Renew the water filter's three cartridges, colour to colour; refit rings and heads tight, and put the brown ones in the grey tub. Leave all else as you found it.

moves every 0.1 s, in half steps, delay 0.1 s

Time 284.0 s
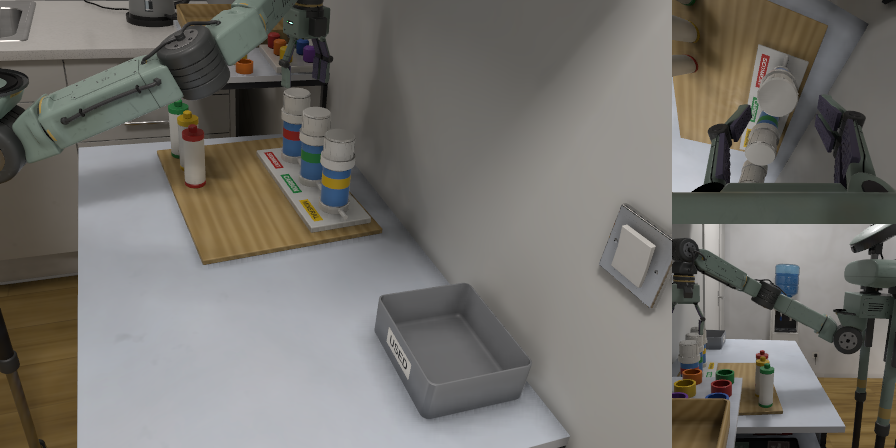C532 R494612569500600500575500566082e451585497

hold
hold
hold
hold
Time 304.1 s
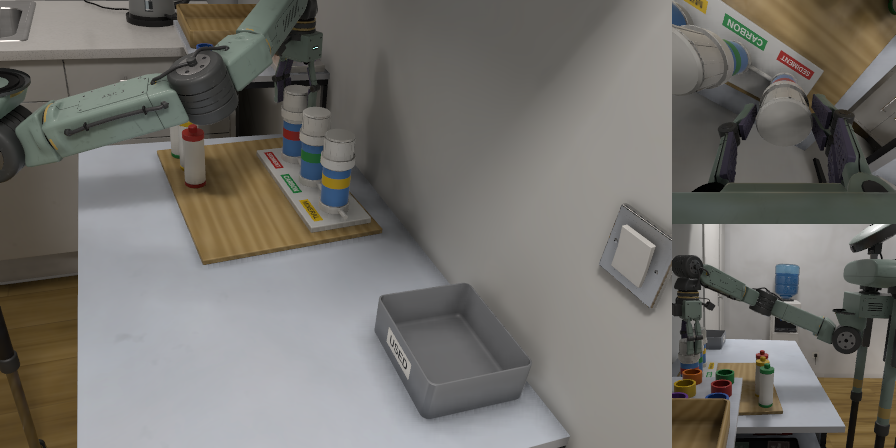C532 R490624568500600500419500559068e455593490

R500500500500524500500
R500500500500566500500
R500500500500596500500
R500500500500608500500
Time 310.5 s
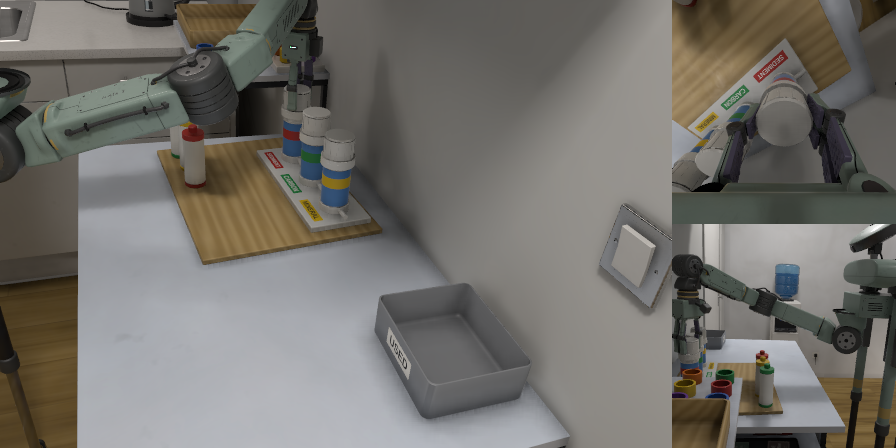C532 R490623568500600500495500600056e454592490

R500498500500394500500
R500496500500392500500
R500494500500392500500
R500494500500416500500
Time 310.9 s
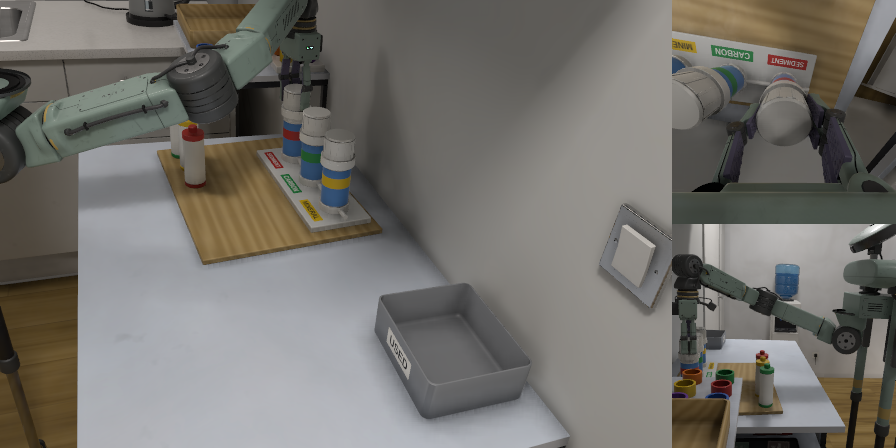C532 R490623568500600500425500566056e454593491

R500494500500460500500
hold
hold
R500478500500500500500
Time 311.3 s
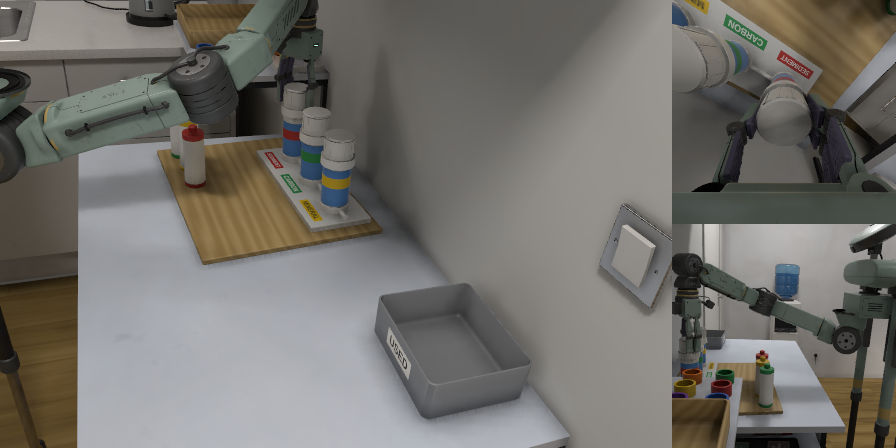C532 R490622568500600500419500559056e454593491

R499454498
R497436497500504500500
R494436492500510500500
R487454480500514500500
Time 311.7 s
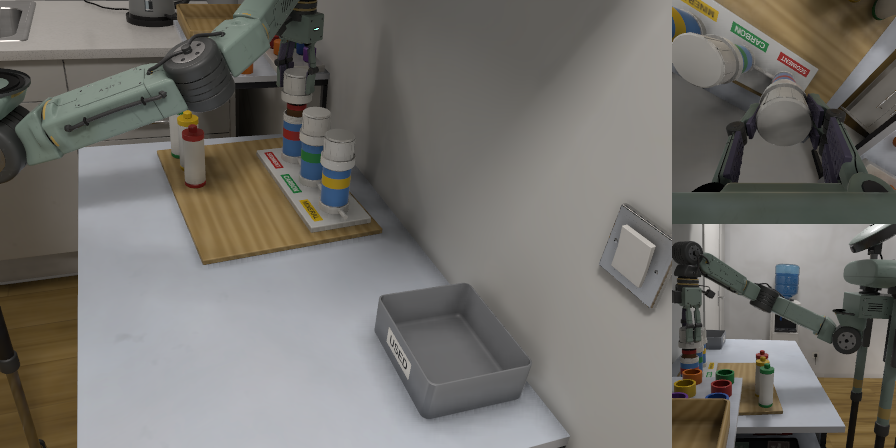C532 R490611567500600500421500562056e452587494

R475476463500516500500
R459500446500522500500
R445520432500530500500
R440536430501532502500e498512399
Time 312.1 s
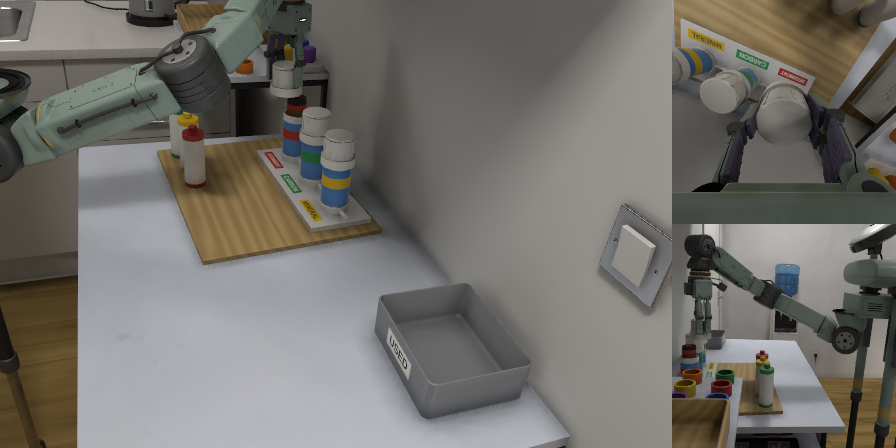C532 R481610556501600500433501574056e452586479

R440548432499532503500e483496399
R441560434499534503500e477496401
R446568436499536503500e479510411
R457576440500534504500e483526420
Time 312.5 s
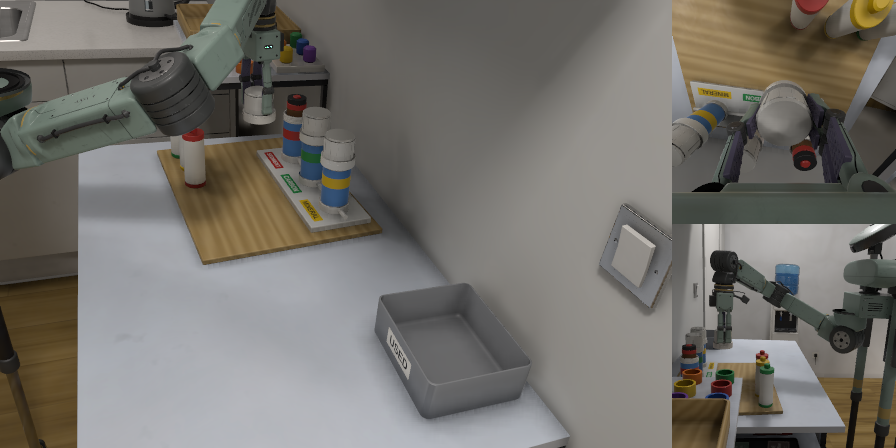C532 R469622542501600500454501589056e448587458

R469584448502534504500
R489592455501534502500
R508590464500532500500
R522584475500530500500
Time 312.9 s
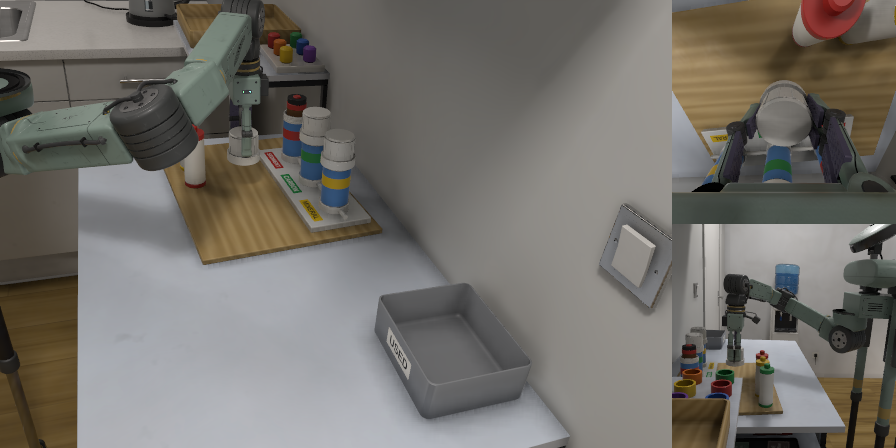C532 R466641532500600500477500597056e446595445

R527572486500524500500
R519552494500514500500
R508536499500506500500
R500518500
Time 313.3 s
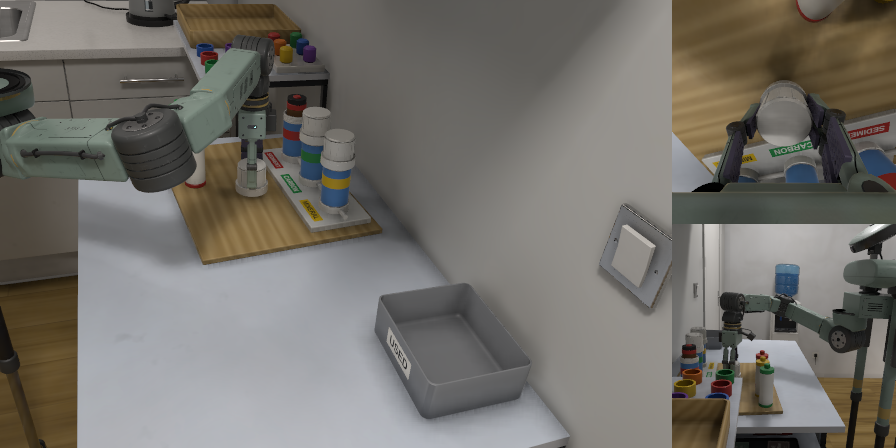C532 R470654530500600500489500599056e446600443

hold
hold
R500502500500500500520
hold
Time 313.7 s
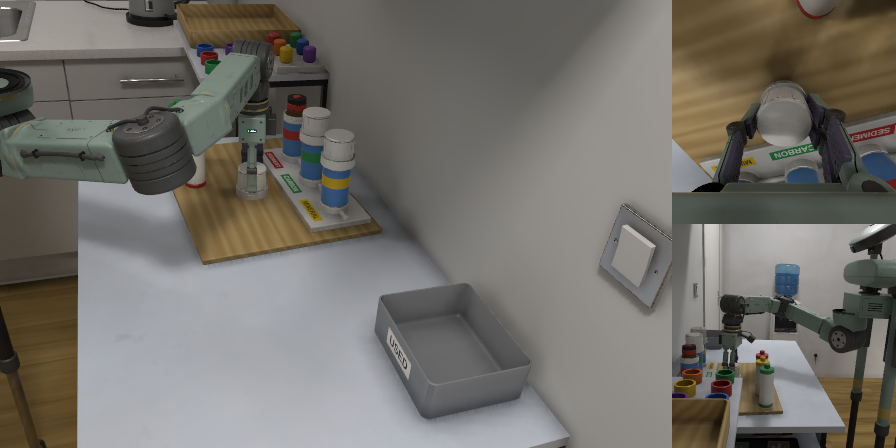C532 R470654530500600500490500599058e446600443

hold
hold
hold
hold
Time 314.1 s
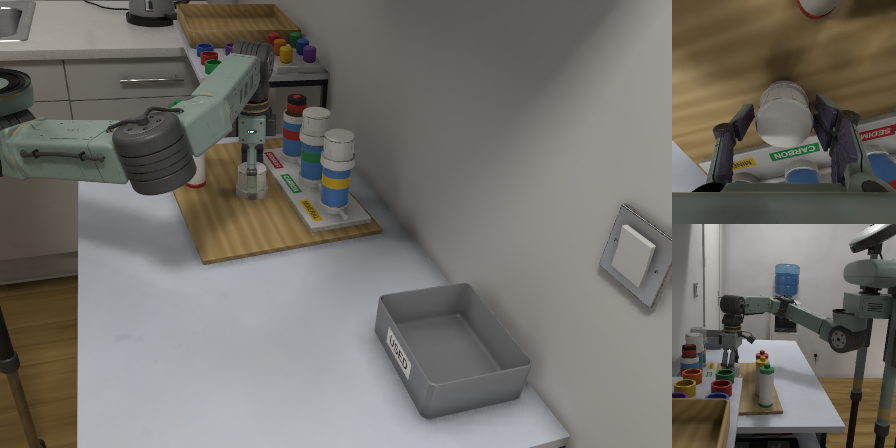C532 R470654530500600500489500599076e446601443

R500486500
R500460500
R496432502500506500500
R492412506500516500500
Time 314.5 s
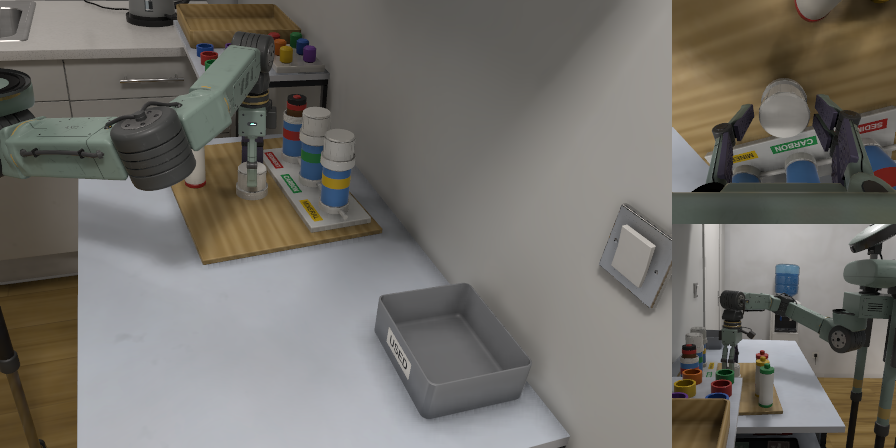C532 R470646530500600500491500600076e445597443

R491404519500524500500
R495408539498530501500
R506416560498534501500
R523426575500536500500
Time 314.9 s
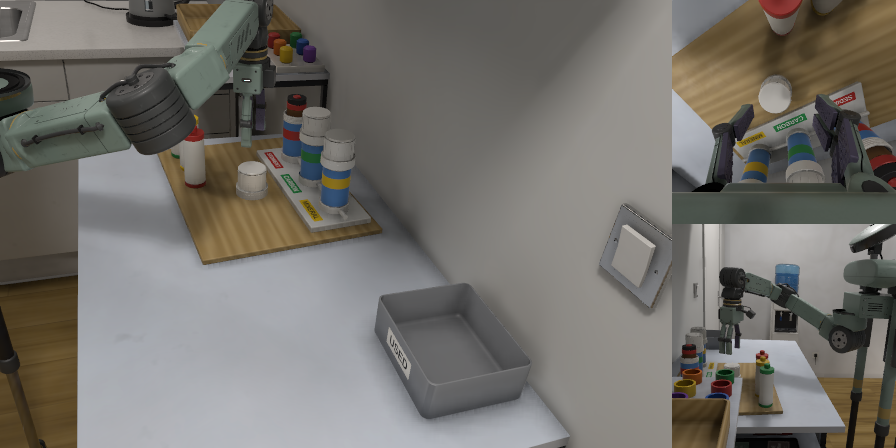C532 R469626538500600500513500599076e445584453

R539440581500536500500
R552454585500534500500
R560466585500534500500
R568478582501534497500
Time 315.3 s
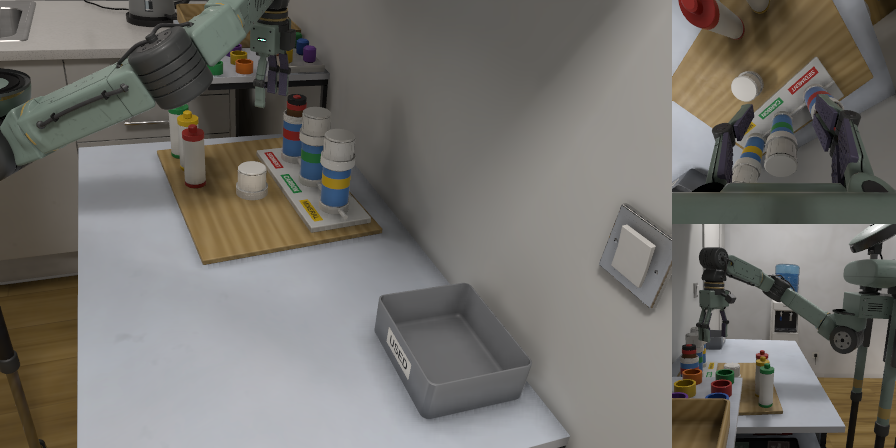C532 R481614558499600500541501591076e448578476

R563492571501532497500
R547510549501524497500
R530516529501514497500
R515514509501506497500
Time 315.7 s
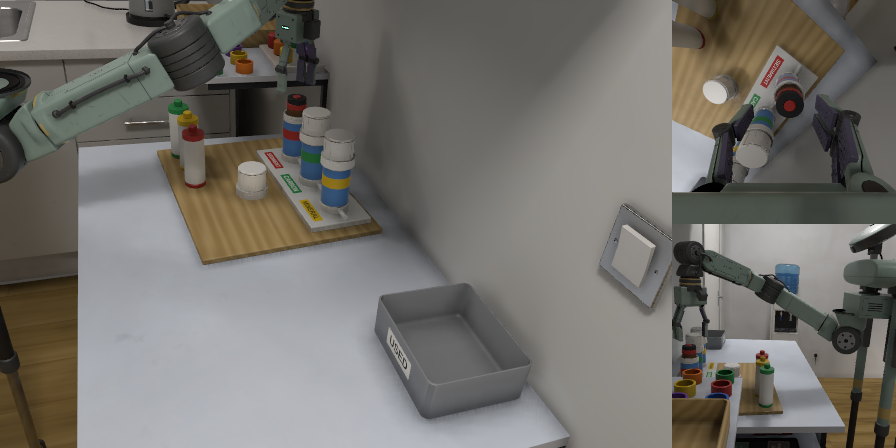C532 R490615567499600500554501584076e449580491

hold
R502504499
hold
hold
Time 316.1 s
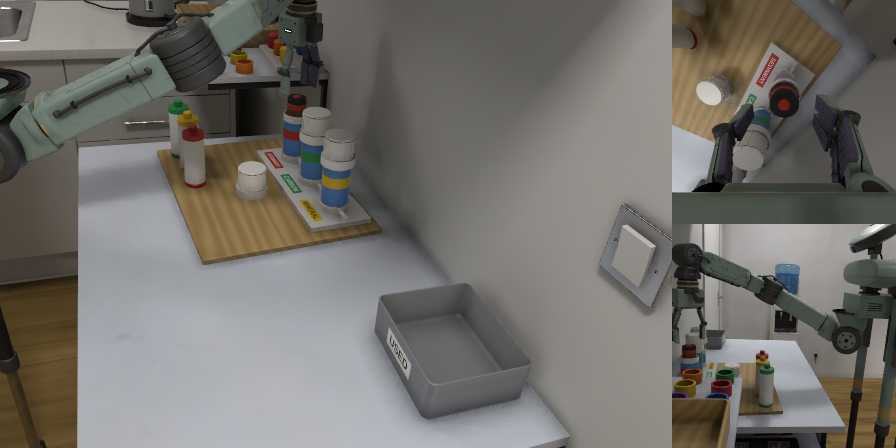C532 R490616568500600500555500584076e449580491

hold
R500520500500500500485
R498538501
R500544500
R500538500e505508491
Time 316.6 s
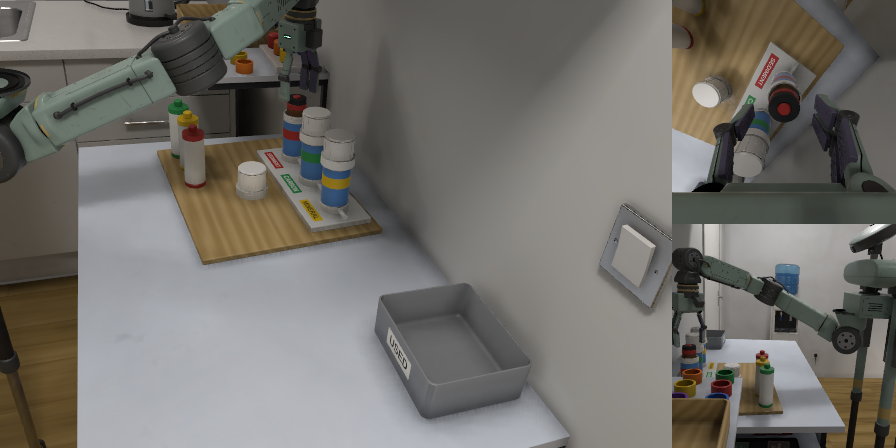C532 R490621568500600500555500584068e450583489

R500530500
R500518500
hold
R500502500
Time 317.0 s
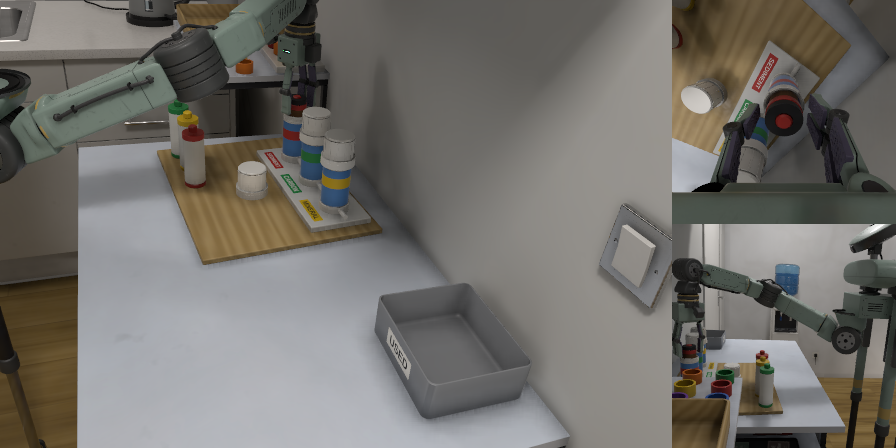C532 R490627568500600500555500583061e451584488

hold
hold
R500500500500500500471
hold
hold
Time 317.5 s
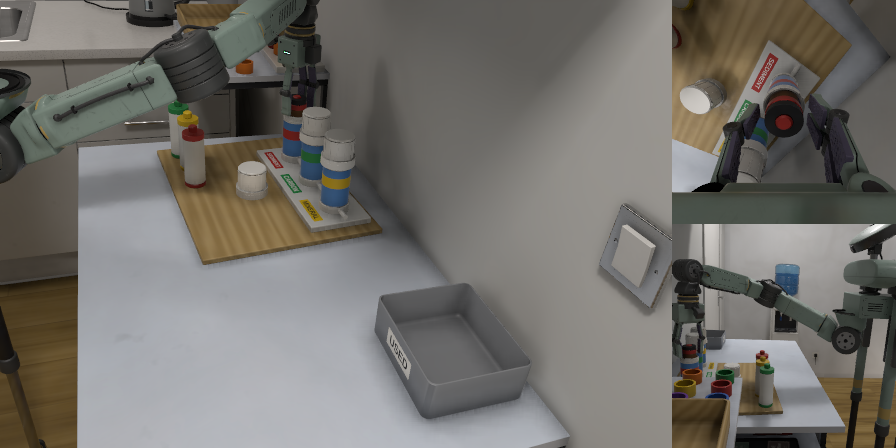C532 R490627568500600500555500583056e451584488

hold
hold
hold
hold
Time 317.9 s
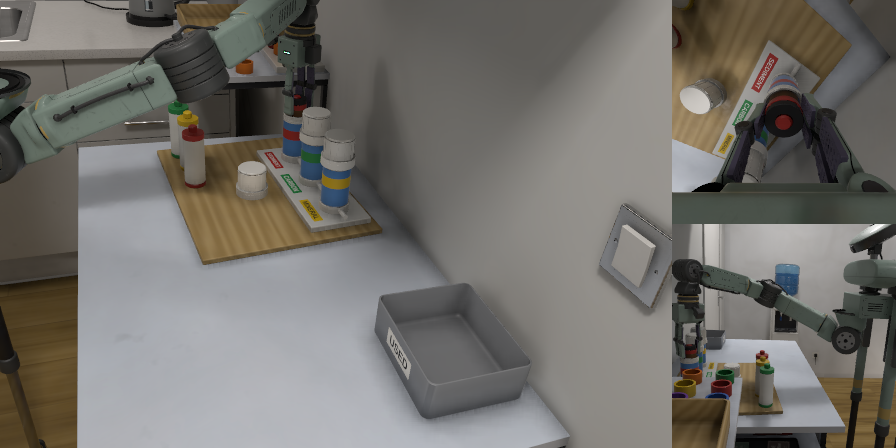C532 R490627568500600500555500584042e451584488

hold
R500488500
R500468500
R500440500
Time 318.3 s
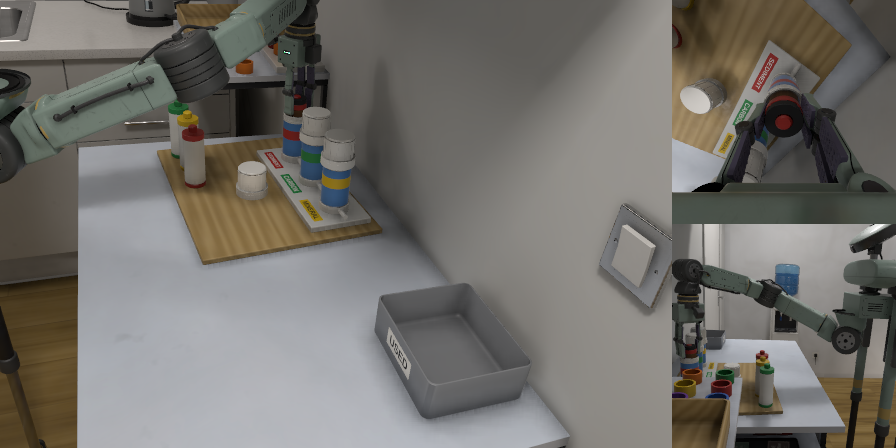C532 R490624568500600500555500584042e450583489

R500412500
R500402500
R500402500
R500422489
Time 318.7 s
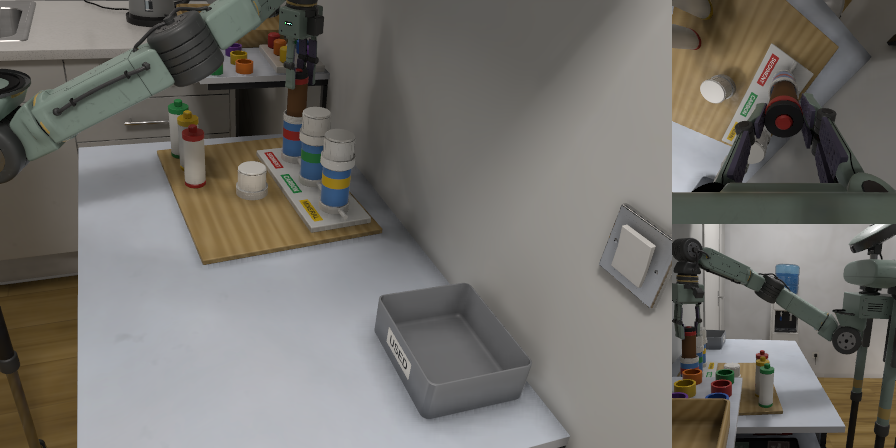C532 R490604568500600500555500584042e446575496

R497450477
R491476458498502501500
R481498436
R472514419500502500500
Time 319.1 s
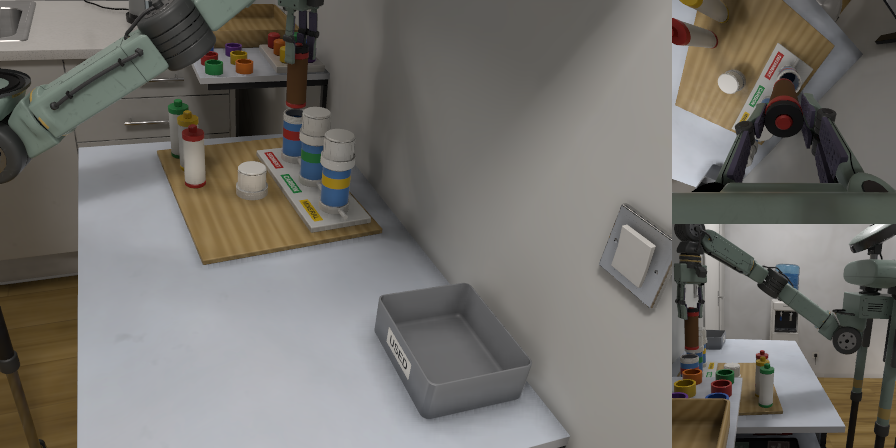C532 R488597559500600500556500583042e444572489

R468524409e503512381
R471530408501502502500e503524390
R481536404
R494536405499502503500
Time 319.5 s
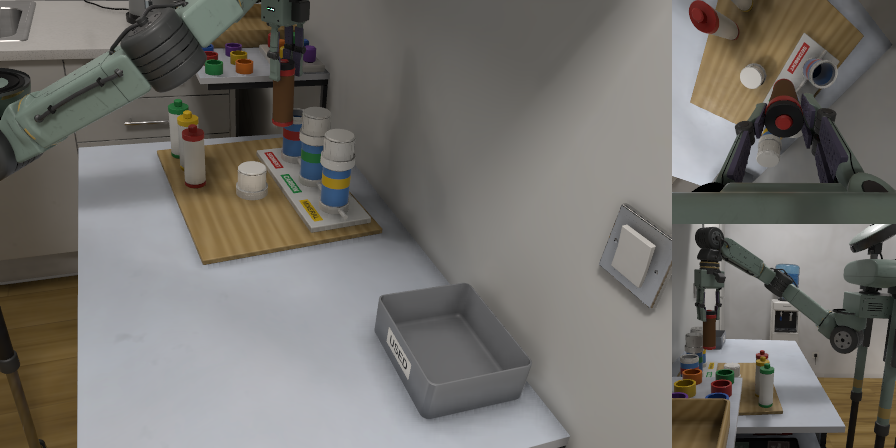C532 R483603542501600500557499582042e444575464

R505538406498504501500
R514538420
R517532443
R513522468
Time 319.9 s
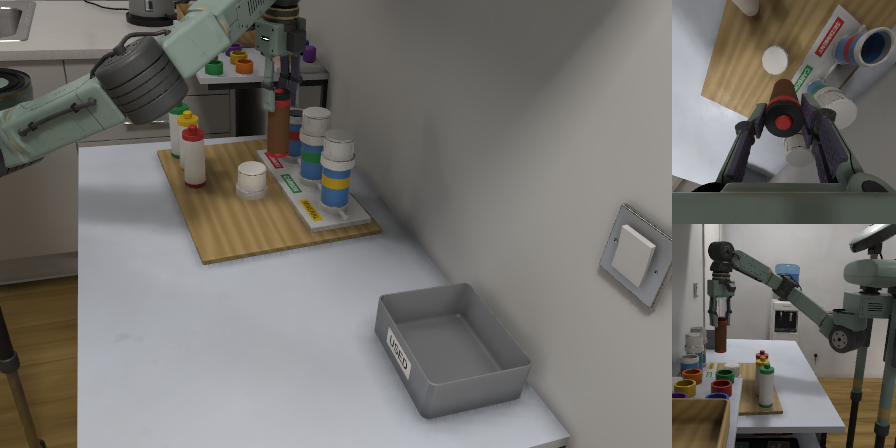C532 R484611523500600500558500581042e441580449

R505510487
hold
hold
hold
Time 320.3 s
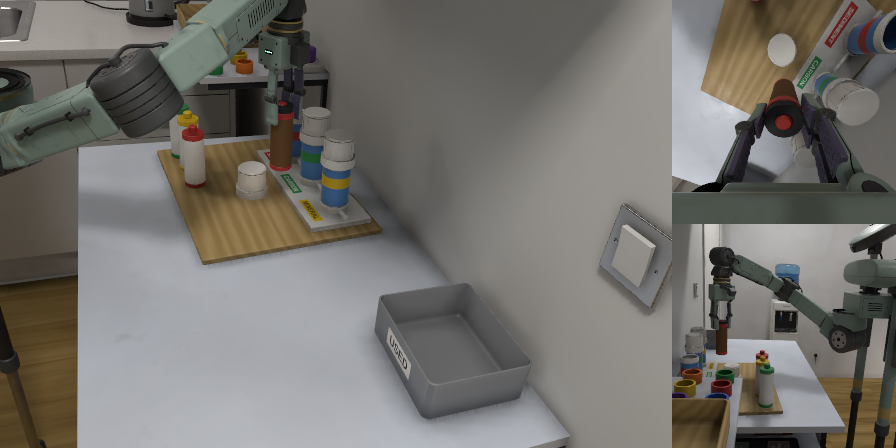C532 R485613520500600500558500581042e441581448

B500499500
B499497500
B499493500
B500488500
B501484500
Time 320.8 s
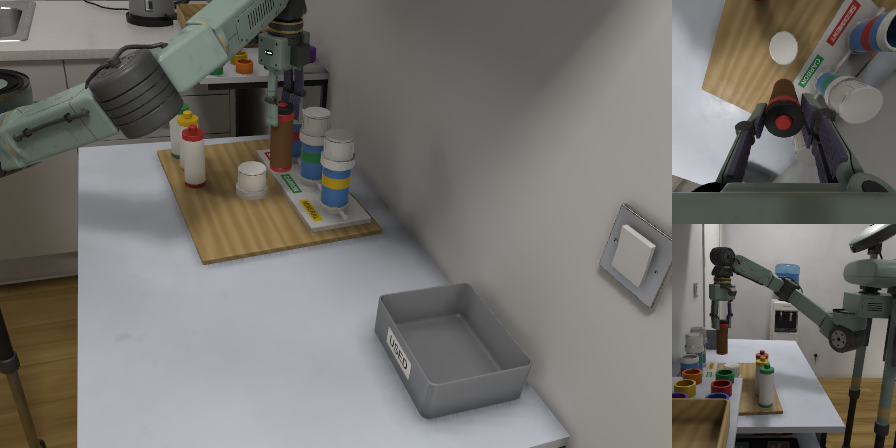C532 R486613518500600499558500581042e441581445

B500481500
B500478501
B500474501
B500472500
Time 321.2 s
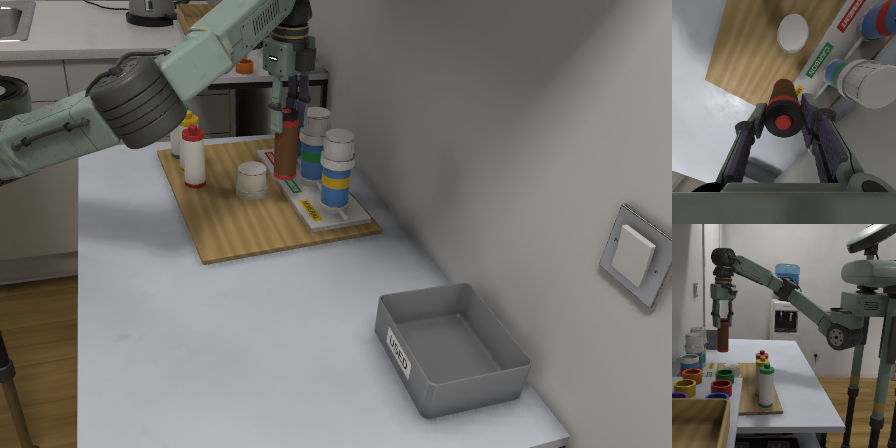C532 R489613509500600499558500582042e445581436

B500469500
B500466501
B500463501
B500462501
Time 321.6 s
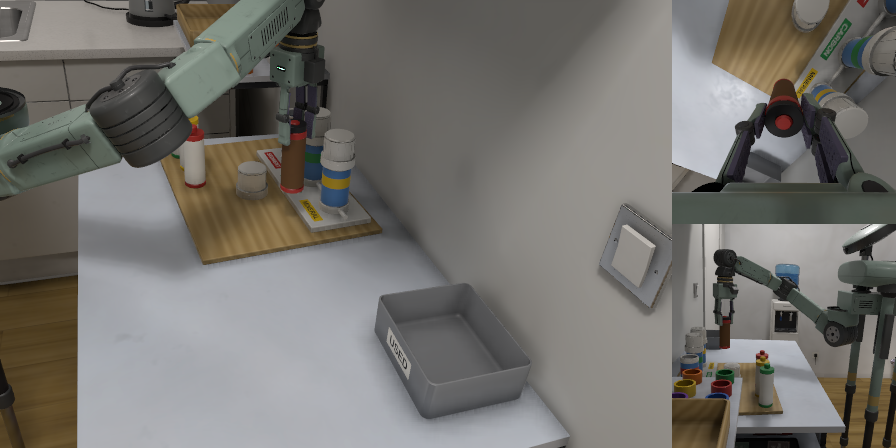C532 R494613495500600500558500582042e449581422

B500460501
B500459500
B500457500
B500456501
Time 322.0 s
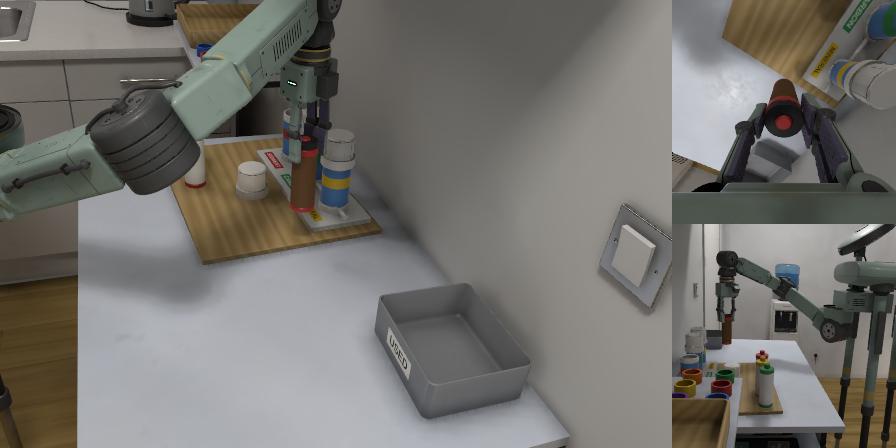C532 R500613476500600500558500582042e455581405

B500455501
B500456501
B500456501
B500457501
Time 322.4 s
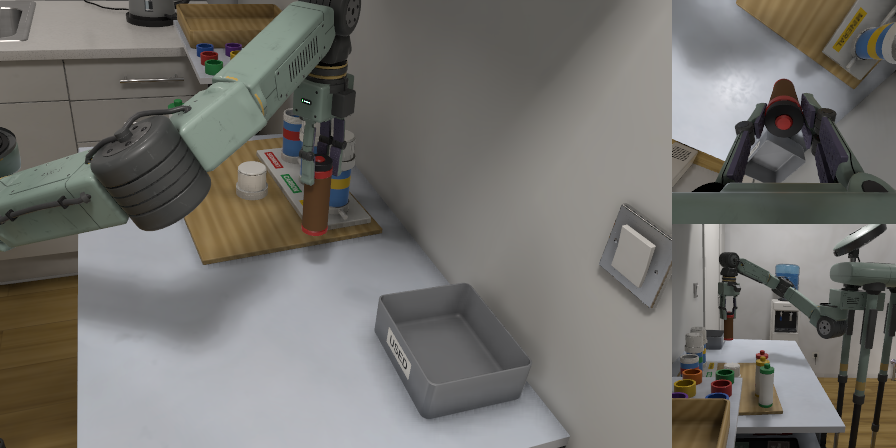C532 R505613461500600500557500582042e461581387

B499458500
B499459500
B500460501
B500463501
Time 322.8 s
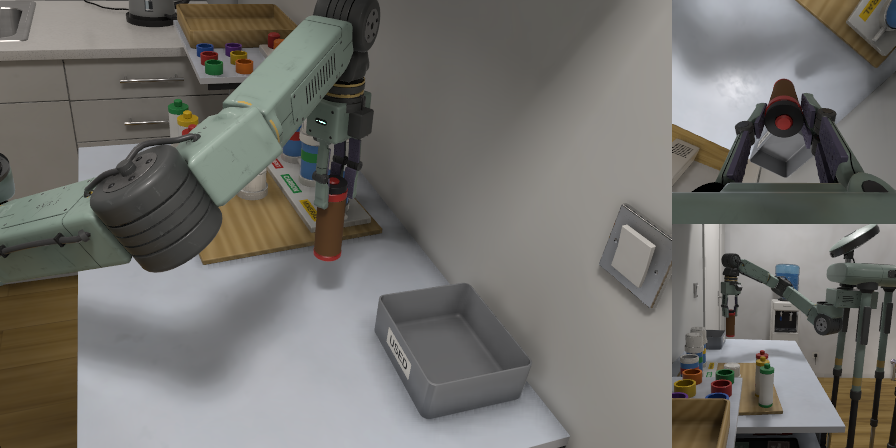C532 R511613443500600500557500582042e467581370

B500465501
B500468501
B500471500
B500473500
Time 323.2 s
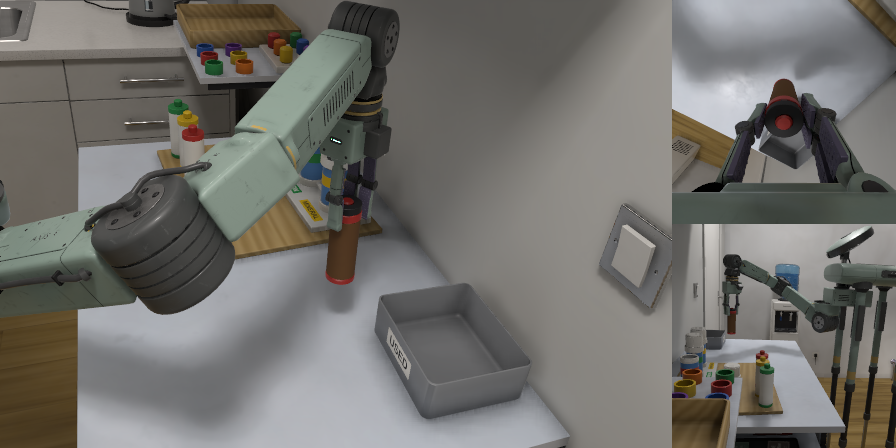C532 R515613430500600500557500582042e472581357

B500476500
B500480501
B500483501
B500487500
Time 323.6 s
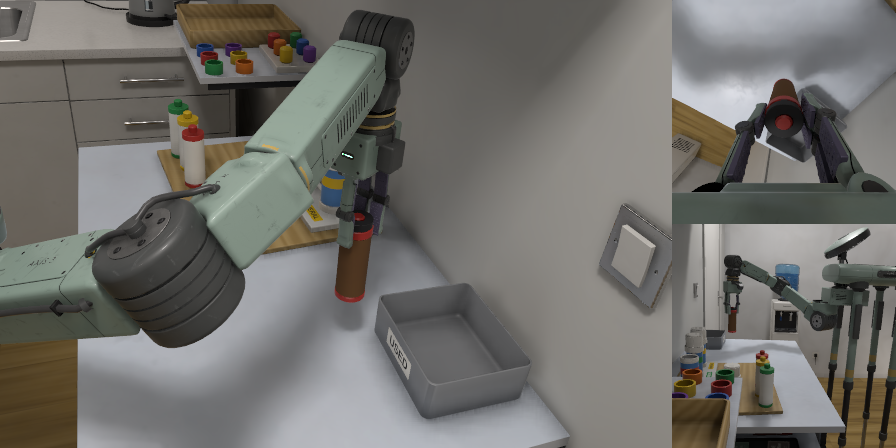C532 R518613422500600500557500582042e475581349

B500491500
B500495500
hold
hold
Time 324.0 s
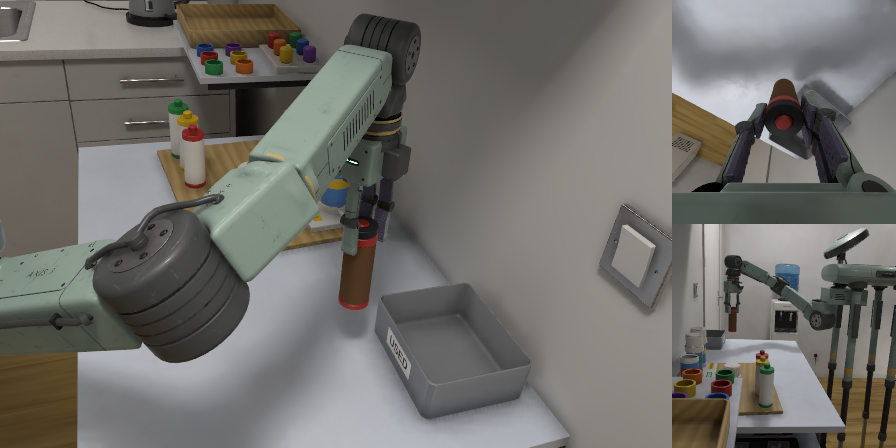C532 R519613420500600500557500582042e476581346

hold
hold
R516500491
R533502479
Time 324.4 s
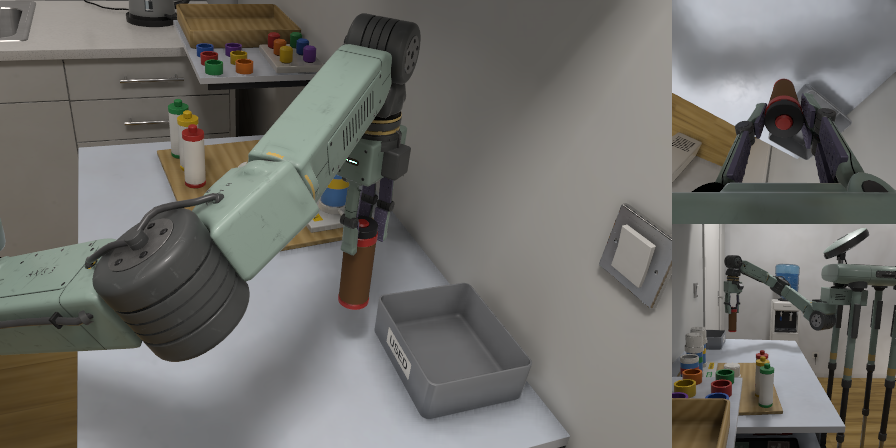C532 R520613419500600500557500582042e476581346

R553508466
R569510457
R575510452
R577508452
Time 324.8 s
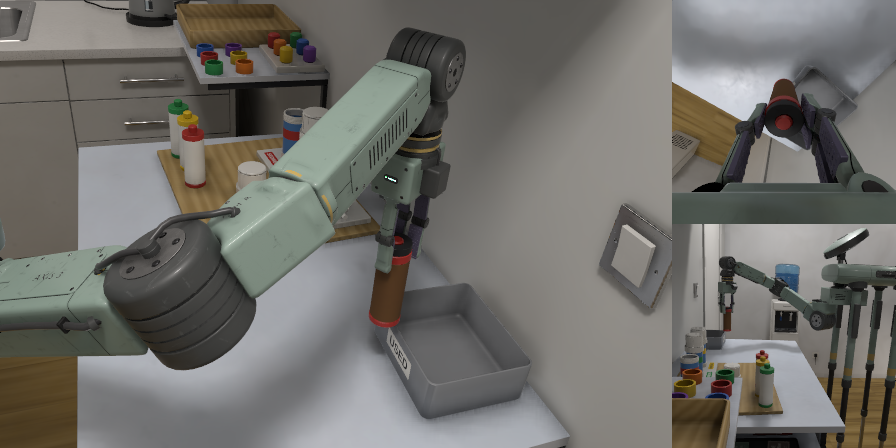C532 R534615410500600500557500582042e478584347

R576504450
R573500451
R556500463
R536502473
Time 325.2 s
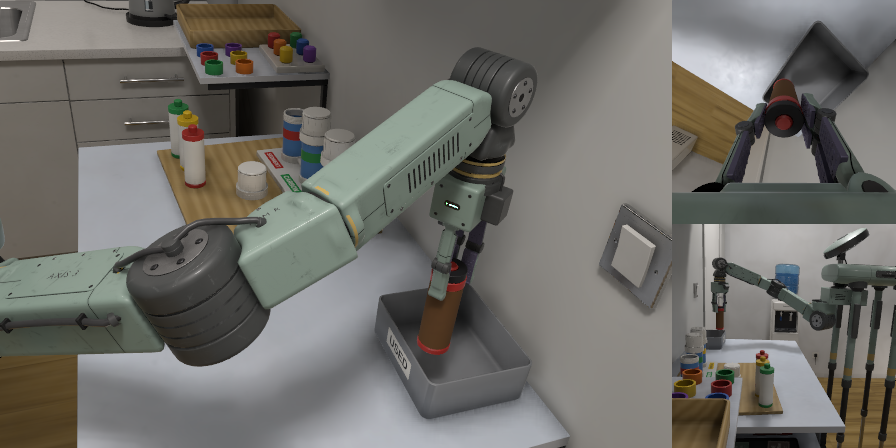C532 R549616401499600500557500582042e481586351

R519504488
R507504495500502500500
R500502500
hold
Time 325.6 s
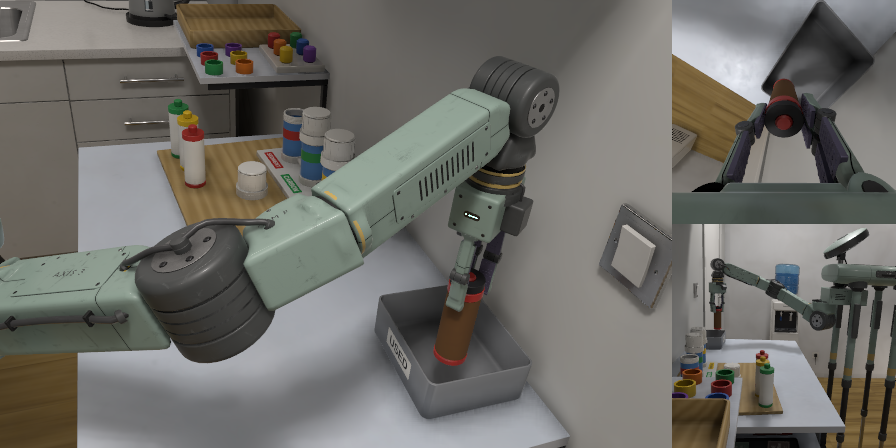C532 R552617399500600500558500582042e481587352

hold
hold
R496520502
R493542505
R495554504
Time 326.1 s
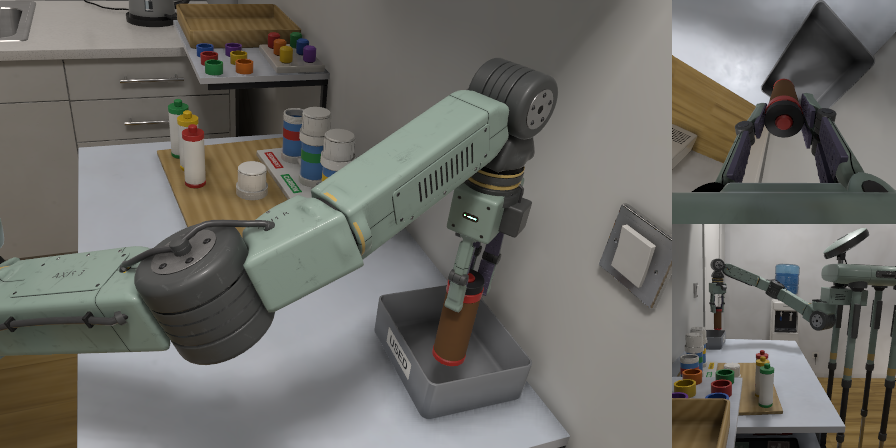C532 R551621399500600500558500582042e481589350

R497556503
R498556501
R500552500502498499500
R500538500
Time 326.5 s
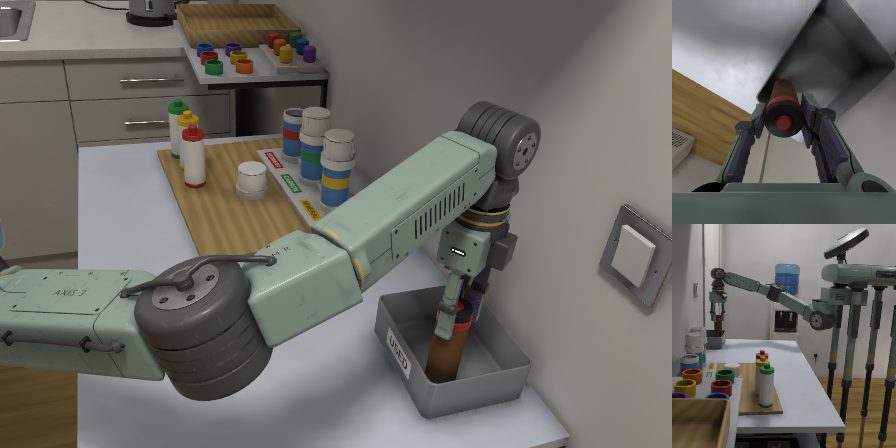C532 R550632400500600500558500582042e482595346

R500522500500500500500
R500510500
hold
hold
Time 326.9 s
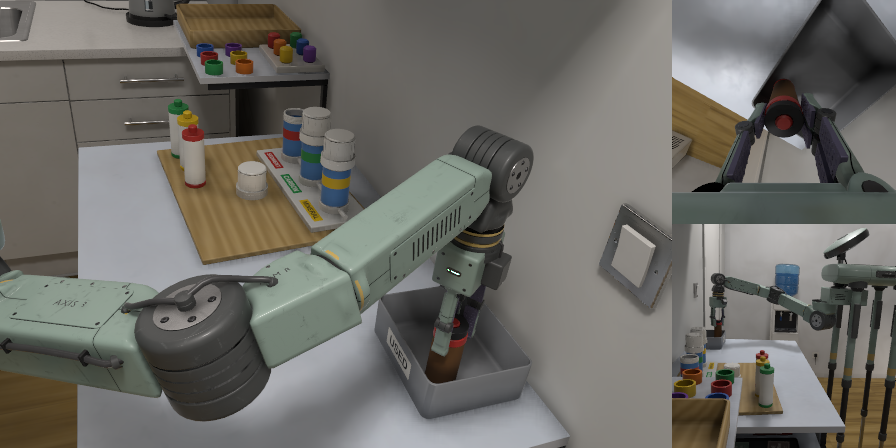C532 R551636400500600500557500582042e482596345

R500504500500500500519
hold
hold
hold
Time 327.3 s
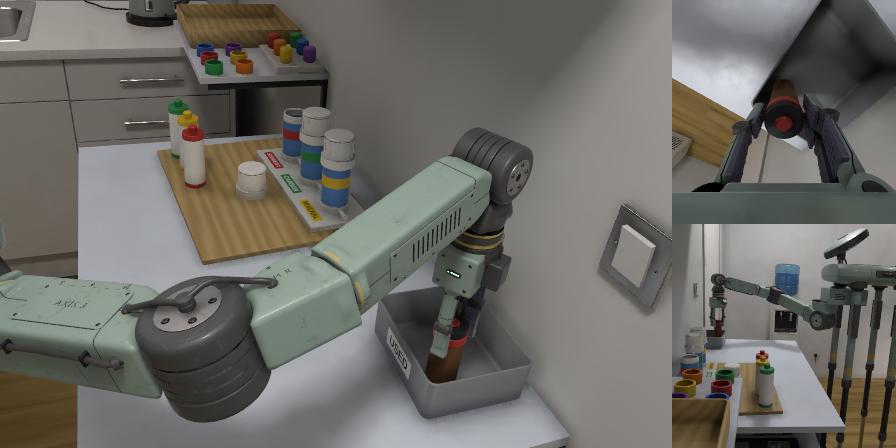C532 R551637400500600500557500582055e482596345

hold
hold
R500488500
R500466500
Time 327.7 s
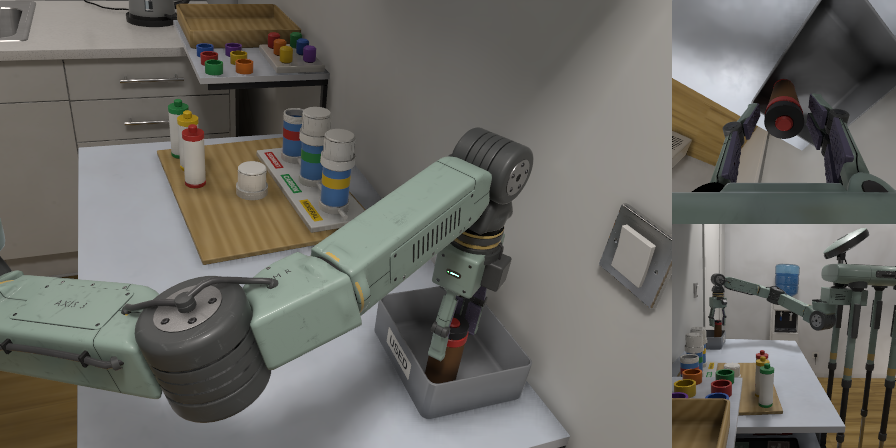C532 R551635400500600500557500582061e482596345

R500462500
R500478500
hold
R500498500
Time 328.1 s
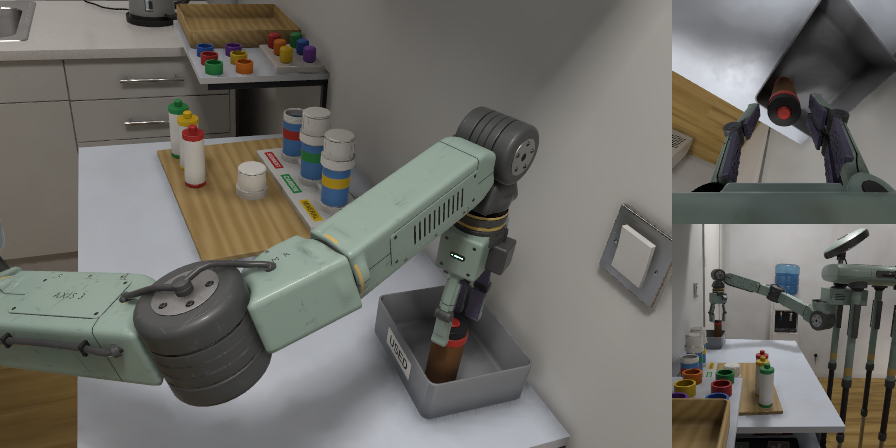C532 R551630400500600500557500582061e481593346

hold
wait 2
R500500500500500500470
hold
hold
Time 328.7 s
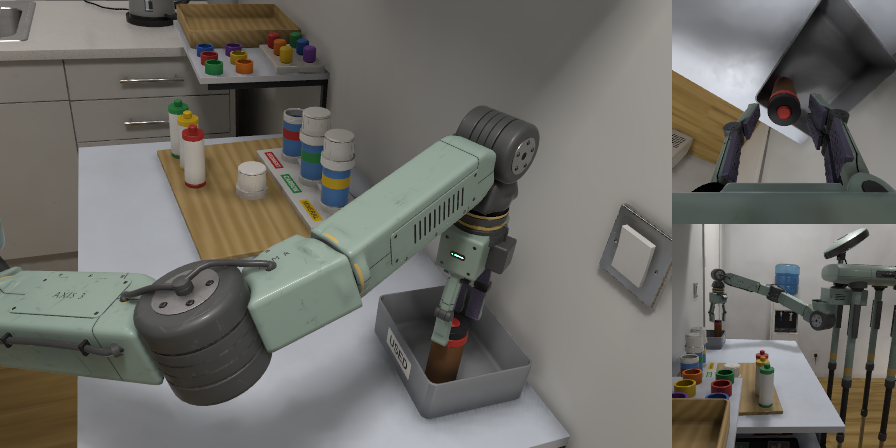C532 R550630400500600500557500582058e481593346

hold
hold
hold
hold
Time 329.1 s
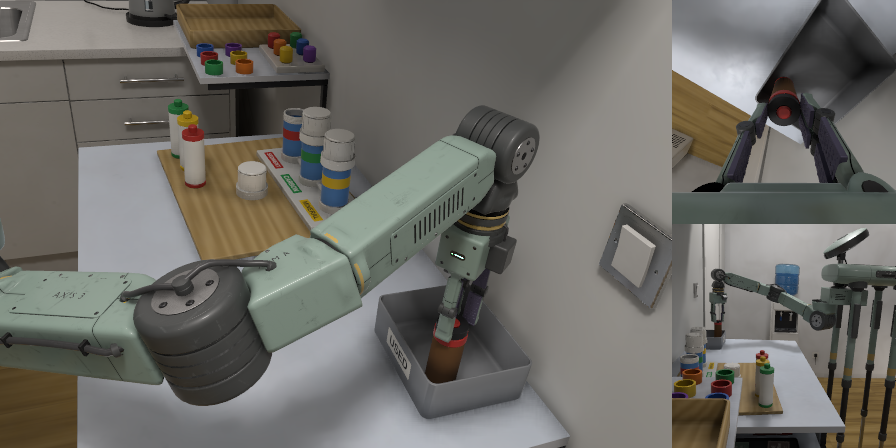C532 R550630400500600500557500582040e481593346

hold
R500488500
R498468501
R489454505
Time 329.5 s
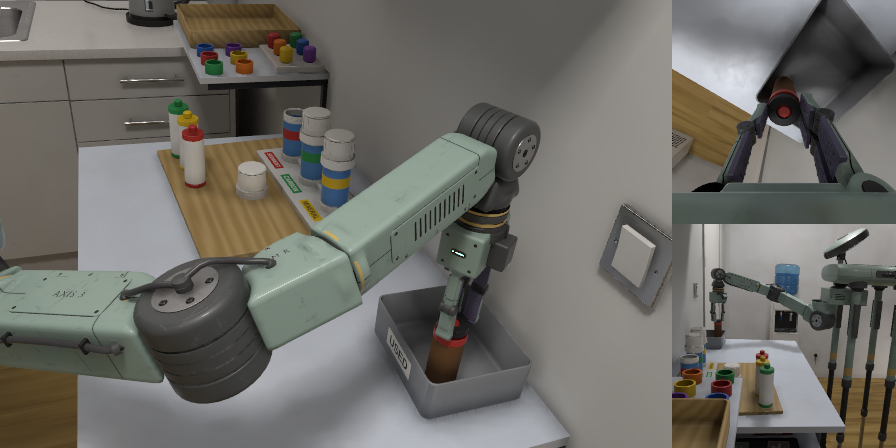C532 R550627400500600500557500582040e481592347

R472454512
R449464524
R424476535
R407486542
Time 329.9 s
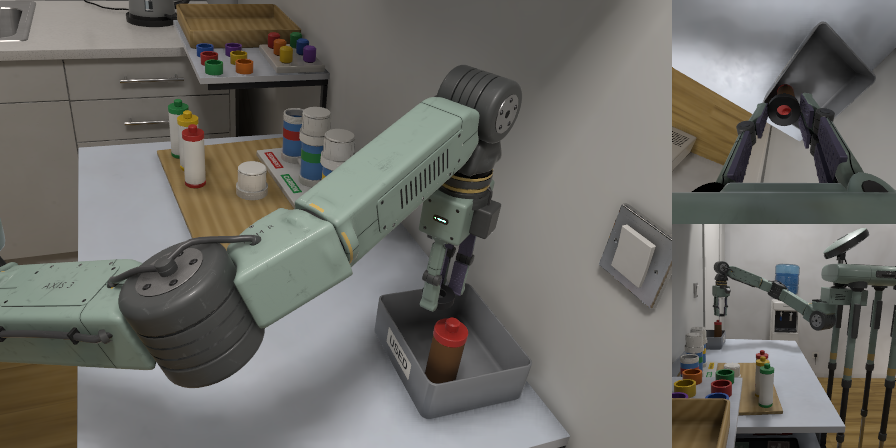C532 R537619406501600500557500582040e478587345

R402492544
R404498545
R400500547
R402502544
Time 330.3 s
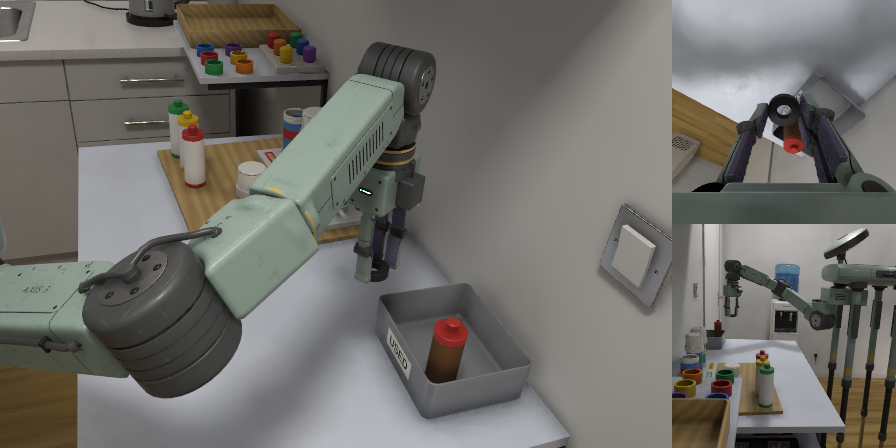C532 R518618414501600500557500582040e474584340

R402504544
R402506546e490480502
R402506546
R414508539
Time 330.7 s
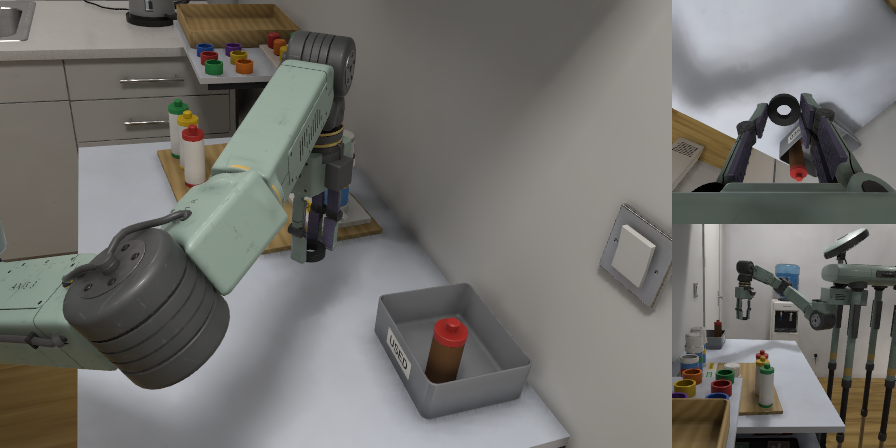C532 R495619425501600500557500582040e472580340

R436510529
R460508519
hold
R496500502
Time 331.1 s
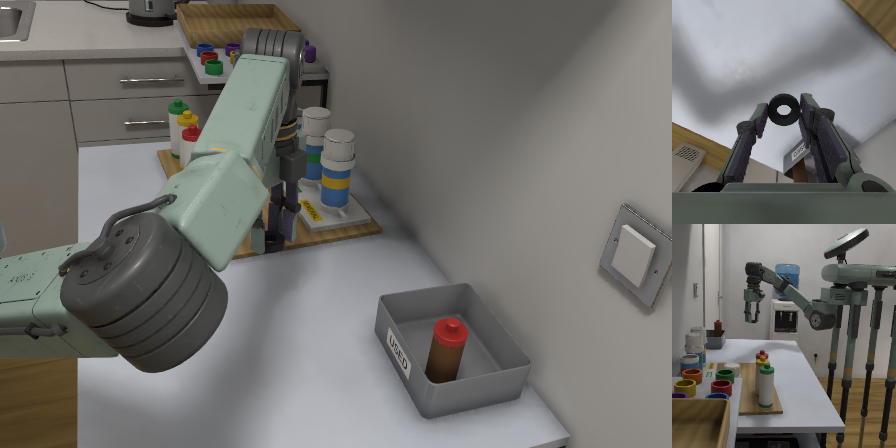C532 R488621428500600500557500582040e472579341

hold
hold
B500501500
B500504500
R501500502 B500507500
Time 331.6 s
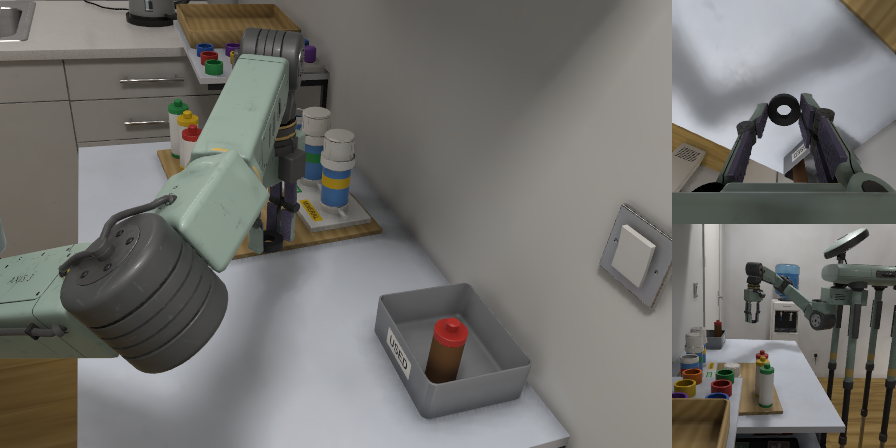C532 R488621428500600500557500582040e472579342

B500511500
B500515500
B500519500
B499522500
